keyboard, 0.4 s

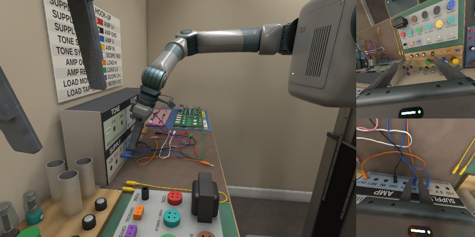R -159 298 662, -31 95 2, -9 -1 -100, 21. L -136 54 237, 0 94 33, -16 33 -93, 128. Base. Camera 367, 1 28 96, 100 -3 0

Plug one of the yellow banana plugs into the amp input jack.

R> d27 r6 s78 e2
